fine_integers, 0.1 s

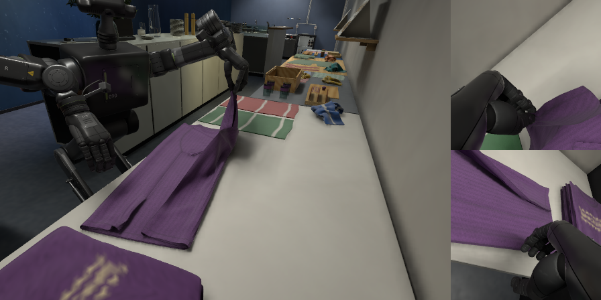R 424 -286 883, -7 0 -100, 100 0 -7, 41, tips 15 18 124, 21 75 125, 4 75 125, -12 76 121, -27 77 109. L 556 146 1030, 0 0 -100, -96 -27 0, 0, tips 14 -41 125, 22 -52 126, 3 -51 125, -13 -47 122, -27 -49 109. Base. Camera 1032 -577 1249, -50 73 -47, 81 59 5
42404,-28597,88255,-21867,-21808,715,4141,1502,1844,12445,2102,7472,12510,379,7499,12508,-1209,7579,12141,-2715,7722,10920,55626,14642,102967,-24991,18956,26,0,1436,-4098,12480,2170,-5156,12606,283,-5058,12539,-1287,-4708,12180,-2710,-4908,10947,0,0,0

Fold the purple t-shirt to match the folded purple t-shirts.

42410,-28607,88247,-21867,-21807,718,4138,1502,1854,12446,2105,7462,12511,376,7482,12503,-1280,7534,12209,-2707,7731,10917,53933,14042,102603,-24998,18973,-6,0,1974,-7798,10478,1892,-2824,11491,469,-4039,11965,-1286,-4700,12179,-2700,-4905,10947,1,0,1
